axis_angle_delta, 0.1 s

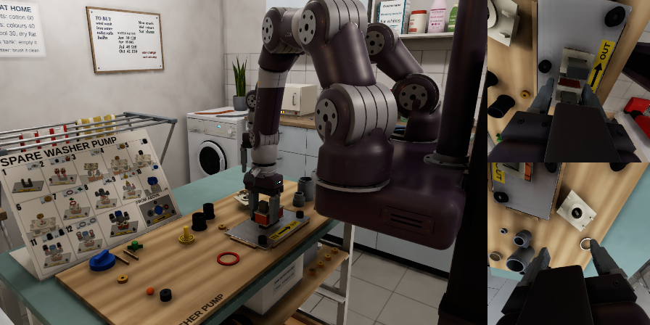R 498 -130 130, 0 0 -100, 86 50 0, 80. L 364 22 59, 0 0 -100, -100 -1 0, 56. Base. Camera -159 744 482, 61 -74 -29, -77 -63 -1

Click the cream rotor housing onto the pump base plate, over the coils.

right position: 0.0 0.0 0.0
left position: 0.0 0.1 0.6; rotation: 0.34 -0.94 0.01 0.1
base: 0.0 0.0 0.0
